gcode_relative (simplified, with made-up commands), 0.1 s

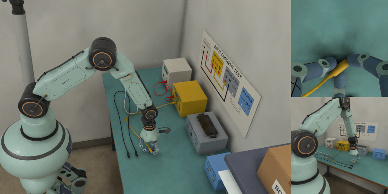R 470 -114 16, 5 -12 -99, -61 -79 7, 18, tips 0 -14 146, 19 10 146, -13 8 146. Base. Camera 220 -968 1119, 19 74 -65, 97 -23 2

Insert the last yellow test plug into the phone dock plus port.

G91 G1 X0.0 Y-0.3 Z8.4 A0.0 B-1.1 C1.3 S0.0
M100 (thumb) 0.0 1.0 -0.5
M100 (index) -1.0 -0.5 -0.5
